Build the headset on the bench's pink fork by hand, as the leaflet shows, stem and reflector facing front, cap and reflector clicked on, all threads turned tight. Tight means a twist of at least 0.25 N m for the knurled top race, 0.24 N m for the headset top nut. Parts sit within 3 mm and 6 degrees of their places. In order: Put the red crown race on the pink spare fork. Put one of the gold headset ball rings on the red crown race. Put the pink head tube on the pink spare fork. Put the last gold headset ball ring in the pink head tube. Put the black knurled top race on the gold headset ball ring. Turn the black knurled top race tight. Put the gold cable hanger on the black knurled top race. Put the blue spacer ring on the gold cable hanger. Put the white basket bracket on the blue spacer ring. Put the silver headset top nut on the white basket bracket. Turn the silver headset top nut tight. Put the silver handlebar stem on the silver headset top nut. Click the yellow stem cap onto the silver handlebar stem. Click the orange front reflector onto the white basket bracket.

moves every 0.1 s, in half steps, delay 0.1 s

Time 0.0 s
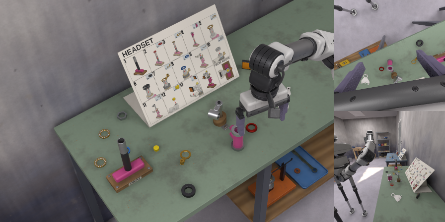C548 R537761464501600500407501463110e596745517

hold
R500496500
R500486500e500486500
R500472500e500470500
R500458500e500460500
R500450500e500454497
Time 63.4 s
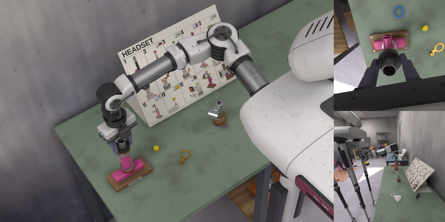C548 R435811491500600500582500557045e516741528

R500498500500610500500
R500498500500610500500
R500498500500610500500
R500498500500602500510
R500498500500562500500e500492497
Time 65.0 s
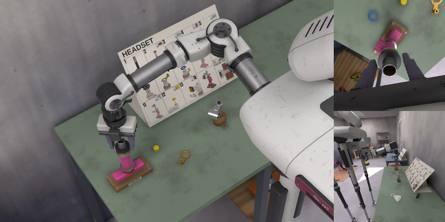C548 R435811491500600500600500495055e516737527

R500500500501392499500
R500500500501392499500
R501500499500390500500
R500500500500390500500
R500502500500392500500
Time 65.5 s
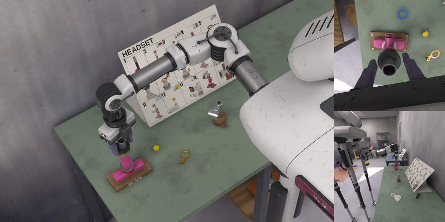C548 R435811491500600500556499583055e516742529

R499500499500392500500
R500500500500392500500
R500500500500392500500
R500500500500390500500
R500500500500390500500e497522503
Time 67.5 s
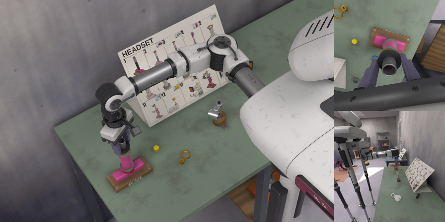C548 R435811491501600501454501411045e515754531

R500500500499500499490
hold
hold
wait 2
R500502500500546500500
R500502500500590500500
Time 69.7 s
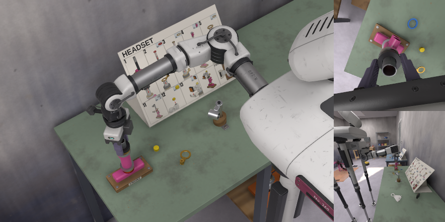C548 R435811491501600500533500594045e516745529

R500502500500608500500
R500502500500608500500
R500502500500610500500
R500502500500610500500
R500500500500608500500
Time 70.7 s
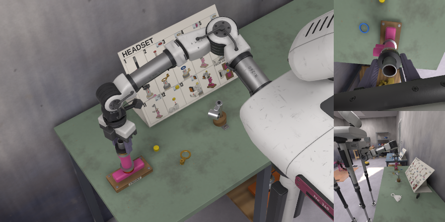C548 R435811491500600500578500437045e516734526

hold
hold
hold
hold
R500500500500454500500
R500500500500410500500
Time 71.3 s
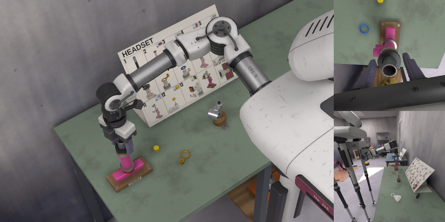C548 R435811491500600500580500440055e516734526

R500502500500394500500
R500500500500392500500
R500500500500390500500
R500500500500390500500
R500502500500392500500
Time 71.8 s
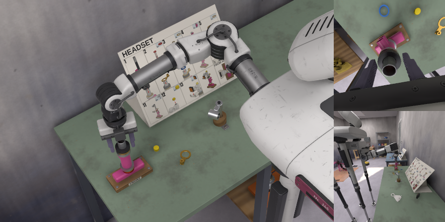C548 R435811491500600500597500525055e516740528

R500500500501392501500
R500500500501390501500
R500500500500390500500
R500500500500392500500
R500500500500392500500e499524504
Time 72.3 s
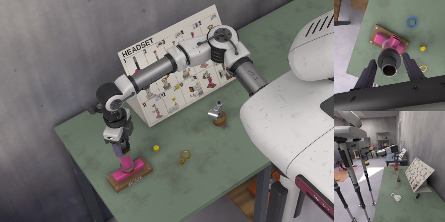C548 R435811491500600500518500598055e516745529

R500500500501392499500
R500500500500392500500
R500500500500392500500
R500500500500392500500
R500500500500390500500
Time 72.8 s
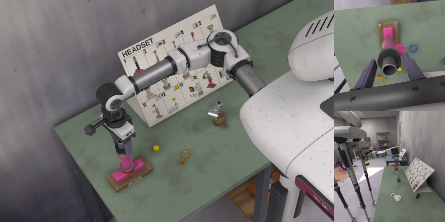C548 R435811491500600500433500574055e516749530

R500500500500390500500
R500500500500392500500
R500500500500392500500
R500502500500392500500
R500500500500392500500
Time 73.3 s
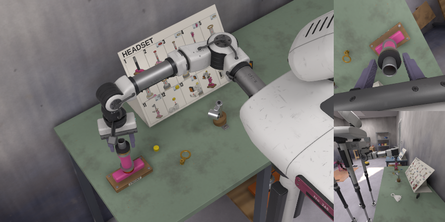C548 R435811491500600500404500471055e516752531

R500500500500390500500
R500500500501398499460
R500500500501436499460
R500500500500478500460
hold
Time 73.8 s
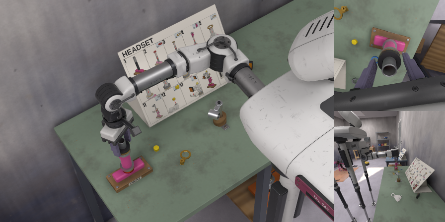C548 R435811491501600500454501411050e515754531

R500500500500500500460
R500500500500500500490
R500500500500500500490
R500500500500500500490
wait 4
R500500500500548500500
R500500500500596500500e500500500
R500500500500612500500
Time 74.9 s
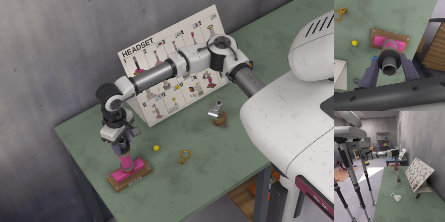C548 R435811491501600500442501418045e515754531

R500500500500612500500
R500500500500612500500
R500500500500612500500
R500500500500614500500
R500500500500614500500
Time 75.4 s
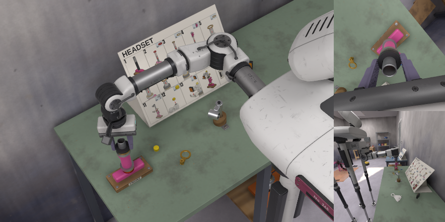C548 R435811491501600500400501510045e515752531

R500500500500612500500
R500500500500612500500
R500500500500614500500
R500500500500614500500
R500500500500612500500
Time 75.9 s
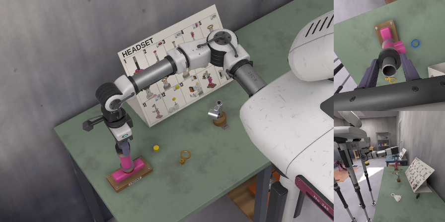C548 R435811491501600500461500592045e516748530

R500500500500612500500
R500500500500614500500
R500500500500610500500
R500500500500588500500
R500500500500562500500
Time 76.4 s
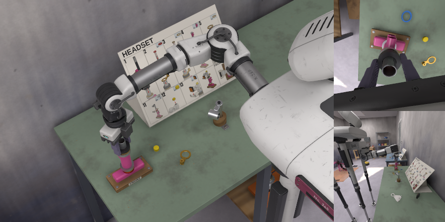C548 R435811491500600500561500580045e516743529

R500500500500532500500
R500500500500510500500
hold
hold
R500500500500516500500
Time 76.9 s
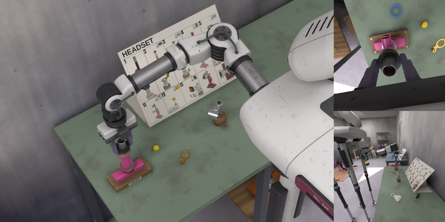C548 R435811491500600500581500559045e516742529

R500500500500530500500
R500500500500536500500e500500500
R500500500500536500500
R500500500500536500500
R500500500500538500500
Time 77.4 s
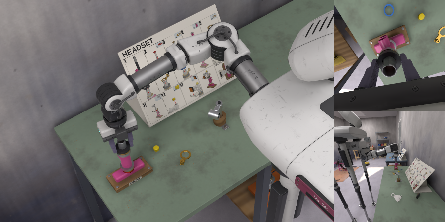C548 R435811491500600500593500538045e516741529

R500500500500540500500
R500500500500540500500
R500500500500540500500
R500500500500540500500
R501500501500538500500
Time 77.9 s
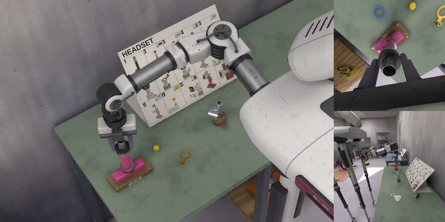C548 R435811491500600500600500504045e516739528

R501500501500536500500
R501500501500526500500
hold
hold
R500500500500502500517
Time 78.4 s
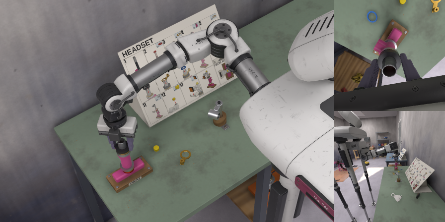C548 R435811491500600500598500482045e516738527

hold
hold
hold
hold
hold
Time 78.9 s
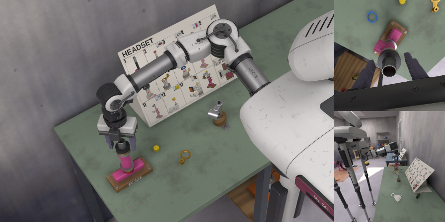C548 R435811491500600500598500481062e516738527

R500474500
R504446501500494500500
R523436508500462500497
R541442514500428500500
R552466521499408499500
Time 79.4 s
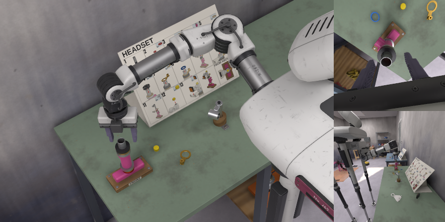C548 R438801492500600500600500501062e519734528

R554492521500400497500
R556510519501398499500e552534530
R557518521500396500500
R559526522500396500500
R557532521500398500500
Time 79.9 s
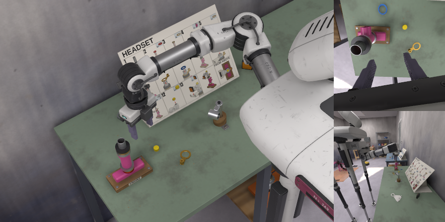C548 R454801499500600500558500582059e533739535

R556540519500398500500
R554544521501396499500
R556550522501396499500
R557558521499398499500
R557570521499398499500
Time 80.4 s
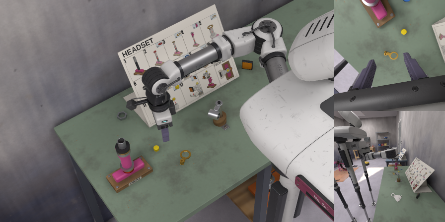C548 R469813505500600500465500594059e549749541

R556582519500398500500
R550596517500408500500
R541604514500426500500
R526588511500454500500
R513562504500478500500e510534498
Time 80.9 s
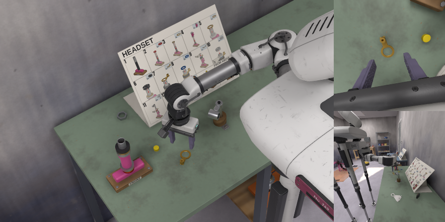C548 R481835509501600500410501543059e564763542

R504532501e501524499
hold
hold
hold
R501514499
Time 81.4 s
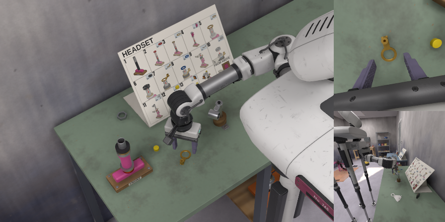C548 R483843510501600500406501534059e565768542

R501528499
R500532497
R500528500
R500516500
R500506500
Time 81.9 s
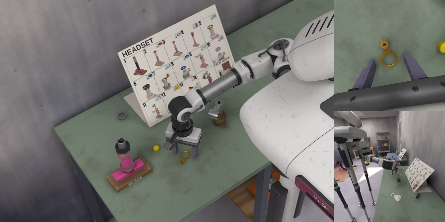C548 R483850510501600500406501534059e564771541

hold
R500500500500500500460
R500500500500500500460
R500500500500500500460
R500500500500500500460
R500500500500500500462
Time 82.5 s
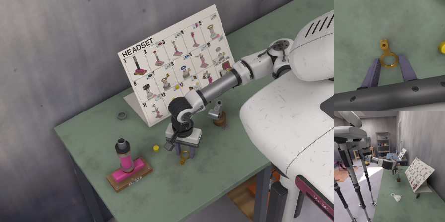C548 R483850510501600500406501534037e564771541

hold
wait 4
R500476500
R496448499500506500500
R477420492500530500500
R456404483500558500500
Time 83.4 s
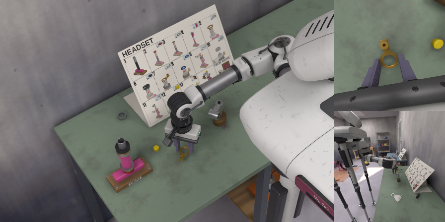C548 R482843509501600500408501539037e565768542

R438402478501580499500
R430408475500592500500
R426414474500596500500
R424418473500598500500
R426424471500600500500
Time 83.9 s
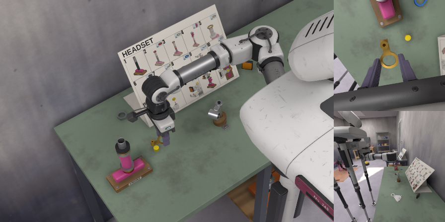C548 R464817503501600500463500593037e547757541

R427428473500600500500
R426434474500598500500
R426440474501598501500
R427452473501596501500
R433468475500588503500e438476469
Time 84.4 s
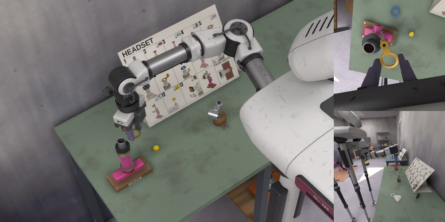C548 R444799495501600500553499585037e527744534

R453498483499564501500
R474520492500536500500
R489518498500516500500
R497506500
hold
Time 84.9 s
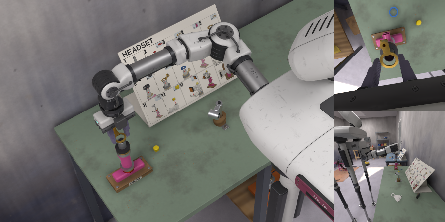C548 R435799491501600500583499556037e516741529

hold
R500506500
R500510500
R500512500
R500512500
R500514500
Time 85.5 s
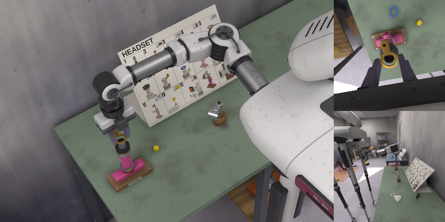C548 R435800491501600500583499556037e516742529

R500518500
R500524500
R501528499
R501524499
R500518500
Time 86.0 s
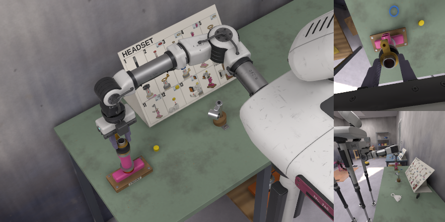C548 R435807491501600500583499556037e516745530

R500510500
hold
hold
R500500500500500500517
hold
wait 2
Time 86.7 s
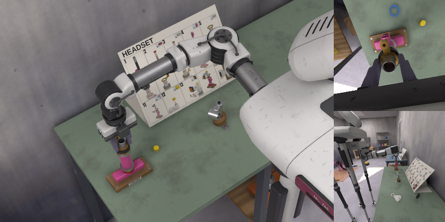C548 R435809491501600500583499556037e516746530

hold
hold
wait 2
R500476503500502500503
R499454513500508500500
R490464548501528501500
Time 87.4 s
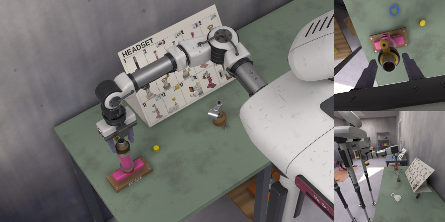C548 R435807491501600500583499556054e516745530

R483494585500548500500
R480542594500552500500
R484584581500546500500
R489610558500534500500
R491618541500524500500
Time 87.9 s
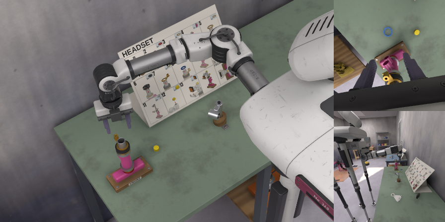C548 R431811510501600500598499521057e518747531

R494620527501516501500
R496616516501510501500
R499592507
R500560503
R500528500
